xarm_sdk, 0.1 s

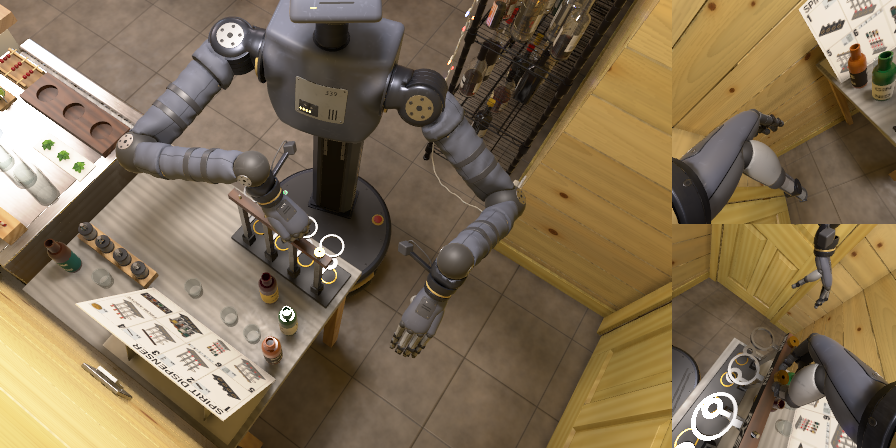R 403 26 295, -2 -8 -100, 34 94 -8, 10, tips 15 29 124, 16 62 126, 7 45 63, -10 43 56, -22 42 50. L 520 341 242, 0 0 -100, -97 26 0, 96, tips 15 12 123, 21 -106 124, 4 -106 125, -13 -107 122, -28 -104 102. Base. Camera 885 224 1463, -41 -8 -91, -29 96 4
right.set_servo_cartesian([402.5, 26.4, 294.6, -175.5, 0.6, 160.0])
right.set_gripper_position(88)
right.move_thumb(15.3, 29.0, 124.0)
right.move_index(15.9, 62.4, 125.8)
right.move_middle(6.7, 45.4, 62.8)
right.move_ring(-9.9, 43.4, 55.6)
right.move_little(-21.8, 41.8, 50.5)
left.set_servo_cartesian([520.5, 340.6, 241.6, -180.0, 0.0, -105.1])
left.set_gripper_position(850)
left.move_thumb(15.0, 12.0, 123.1)
left.move_index(21.1, -105.7, 124.2)
left.move_middle(4.0, -106.2, 125.3)
left.move_ring(-12.6, -106.9, 121.5)
left.move_little(-28.2, -104.4, 102.2)
base.move(0.0, 0.0, 0.0)

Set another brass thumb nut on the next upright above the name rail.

right.set_servo_cartesian([402.9, 26.8, 290.4, -180.0, 0.7, 160.0])
right.set_gripper_position(0)
right.move_thumb(16.4, 39.6, 121.9)
right.move_index(17.2, 51.4, 122.4)
right.move_middle(6.7, 45.5, 62.9)
right.move_ring(-10.0, 43.7, 55.4)
right.move_little(-21.4, 41.8, 50.4)
left.set_servo_cartesian([520.4, 340.3, 241.8, -180.0, 0.1, -105.0])
base.move(0.1, 0.0, 0.0)
